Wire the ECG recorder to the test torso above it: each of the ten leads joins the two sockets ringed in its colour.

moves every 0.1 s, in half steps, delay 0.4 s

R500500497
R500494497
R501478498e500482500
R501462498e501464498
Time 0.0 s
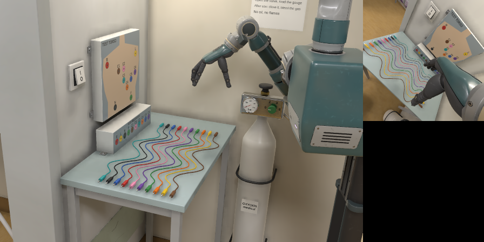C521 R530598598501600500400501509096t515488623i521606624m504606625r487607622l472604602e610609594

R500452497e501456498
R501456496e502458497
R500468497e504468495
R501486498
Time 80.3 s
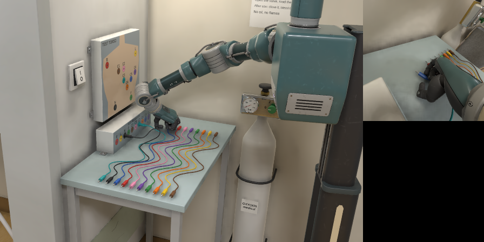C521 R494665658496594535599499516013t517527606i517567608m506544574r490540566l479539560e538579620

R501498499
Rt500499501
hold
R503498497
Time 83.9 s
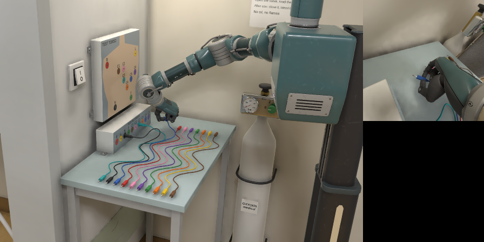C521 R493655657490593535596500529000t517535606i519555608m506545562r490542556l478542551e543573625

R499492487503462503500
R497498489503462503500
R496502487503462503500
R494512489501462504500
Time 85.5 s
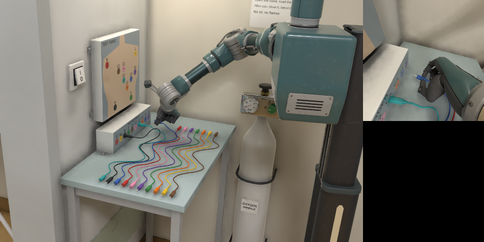C521 R486658653463591520549500587000t518535606i520555608m506545562r490543556l478542551e558569631

hold
R494496500499496496500
R489494503497490491500
R484492504497486489500
R486492506497486489500
R486492506496488490500
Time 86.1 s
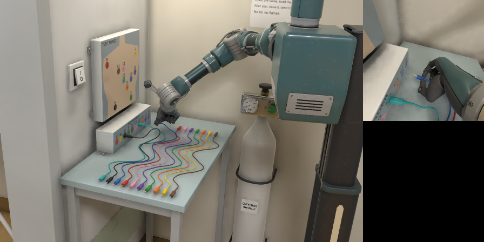C521 R486658653463591520549500587000t518535606i520555608m506545562r490543556l478542551e557569631

R487494507496488490500
R489496506
R489498503500498497500
R490498501
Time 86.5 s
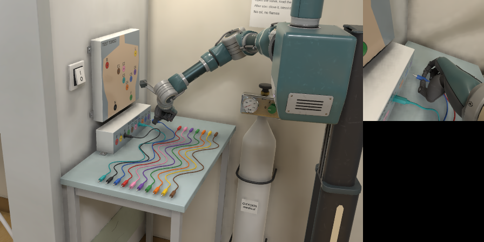C521 R483658654468594516542499591000t518535606i520555608m506545562r490543556l478542551e556568631

R494498500
R497496500
R499494499
hold
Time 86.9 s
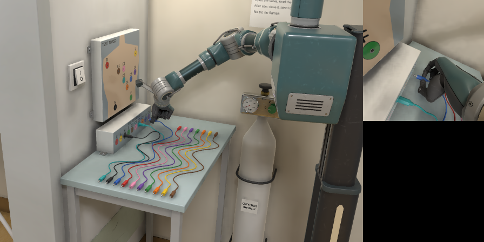C521 R481657655472595512537499593000t518535606i520555608m506545562r490543556l478542551e554568630

R499494496
R497496497t502509496i501490494
R496498499
R497500500
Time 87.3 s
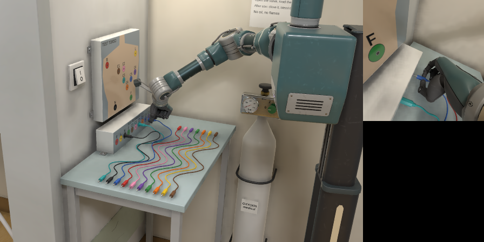C521 R479657656472595512537499593000t518535606i520555608m506545562r490543556l478542551e553568630

R496502501t503511495i502489493
Rt503513494i503488492
Rt503514493i503487491
R497498500t503515492i503486491
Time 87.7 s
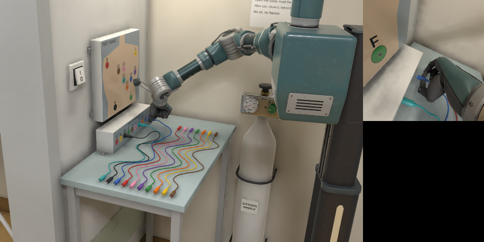C521 R479657656472595512538499593000t518535606i519555608m506545562r490543556l478542551e553568630

hold
hold
Rt504518490i504483488
R497498497501502501500t505526483i506477481m500500501l500500501
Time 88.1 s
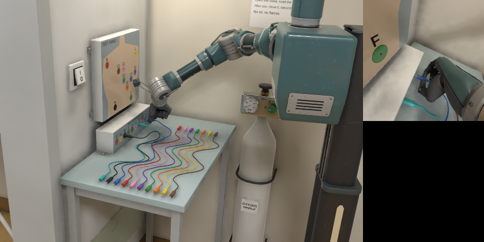C521 R479657656472595512537499593000t518535606i519555608m506545562r490543556l478542551e552569629

R497496497501504504500t505527481i506476479
R496496499t505528481i507475479
R492496500500502503500i507474478
R489496500501502501500m500500499l501500499
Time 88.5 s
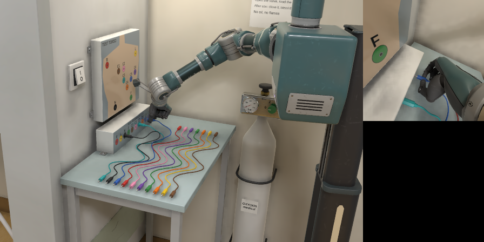C521 R479657656472595512537499593000t518535606i519555608m506545562r490543556l478542551e552569629

R487496501501502501500
R487494501
R483494503
R482494504
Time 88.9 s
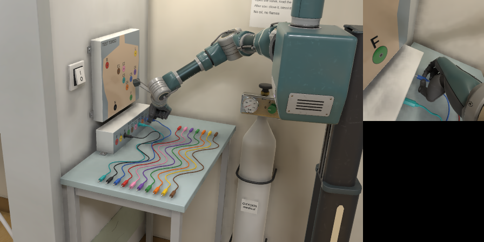C521 R478657656471595513539499592000t518536606i518556609m506545563r490543556l478542551e552569629

R479494504
R479494504
R480494503
R479494504t506526479
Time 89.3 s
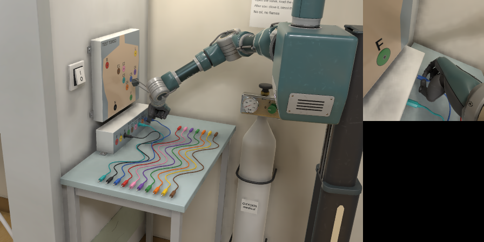C521 R477657656471595514540499592000t516537606i518556609m506545562r490543556l478542551e550569629

R479494504
R479494504
hold
hold
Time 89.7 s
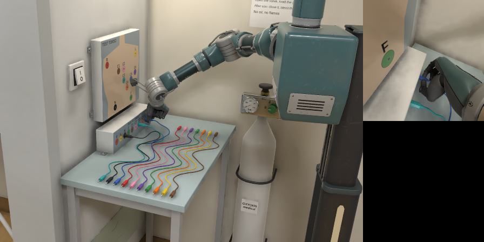C521 R476657657471595514540499591000t516537606i518556609m506545562r490543556l478542551e549570628

R494496500500500500500
R504496499t506520486i505478484
R506496497499500499500t502507496i502491495
Rt499500500i500501500e497496500
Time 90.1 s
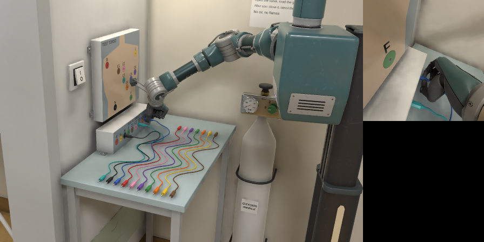C521 R475657657471595514540499591000t514537606i518556609m506545562r490543556l478542551e549570628

Rt499499500
Rt500498500i500502500
R501500496t500498499i499502499
Rt501494500i499506499m500500502r500499501l500499501
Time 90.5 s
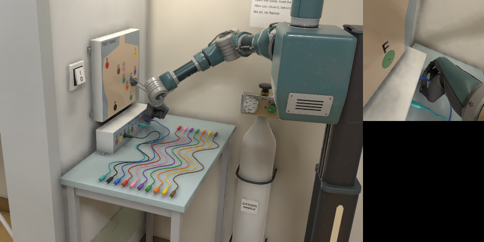C521 R476657657471595514541499591000t514536606i519556609m506545562r490543556l478542551e550570628

Rt502494501i499508499m500499506r500500503l501497503
Rt503496501i500505499m500498507r500499505l500499504
Ri500501499m500499507r500497505l500499503
R504496499i500499500m500500506r500498505l500500505
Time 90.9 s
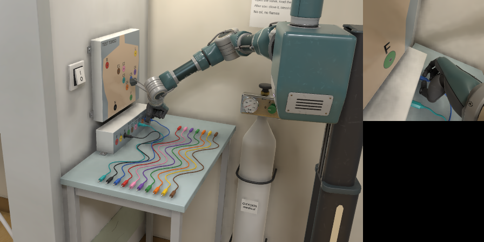C521 R475657657471595514540499591003t514534606i518560609m506545562r490543556l478542551e549569628

R506490497t501500500r500499505
R510484496l501500504
R514474494l500500502
R517468495501502499500m500500501
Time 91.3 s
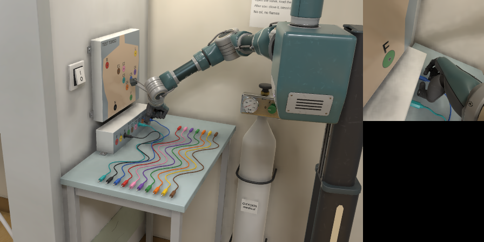C521 R476657657471595514540499591010t517529607i518566608m506543571r490541562l478540555e550569628

R517474492500508500500
R521484490500514500500
R526488489500522503500
R531486489500530503500t500497500i500503500
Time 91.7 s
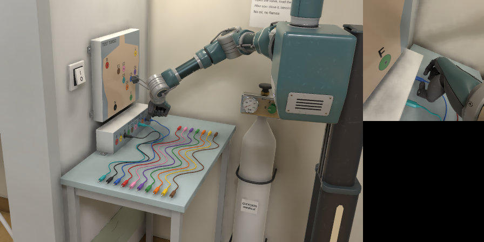C521 R478653656471595514541499591010t517529607i517565608m506543574r490540566l479539559e552567630

R534486489500536503500t499492501i499508500
R533488490500538503500t498487501i498513500
R531490492500540503500t497484508i498516508
R530490493499540501500t498485514i498516517
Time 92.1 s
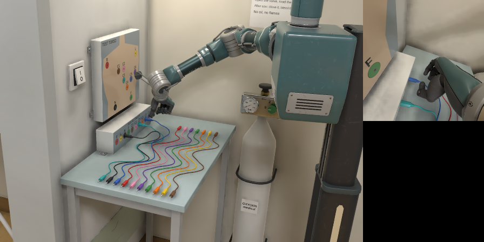C521 R482650655472595517551499586010t517529607i517565608m506543574r490540566l478539559e554566631

R528490495499538501500t501488514
R526490495500538503500t500493508i500504506
R523492495500540503500
R523494497500540503500
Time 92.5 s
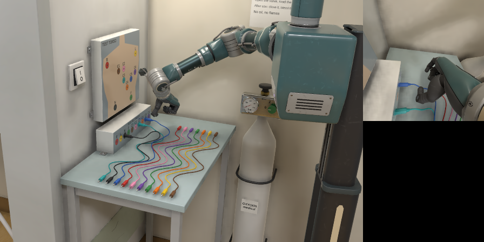C521 R489648653476594524573501569034t515513612i515582614m506543574r490540566l478539559e554566631

R521494499500538503500e489498497
R520494500500538503500
R517496500499538504500
R516498502497538503500
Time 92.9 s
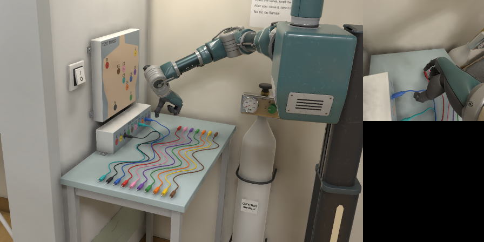C521 R494646653482594530589503546047t515504624i515589625m506543574r490540566l478539559e553567630

R513500502499536501500
R508502503500532503500
R506502503500524503500
R504502501500518503500
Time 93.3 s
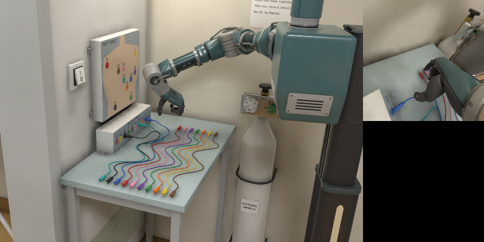C521 R498646653488593533598506520047t515504623i515589625m506543574r490540566l478539559e552567630

R503502500500512500500
R503500500500508500500
hold
R501498499
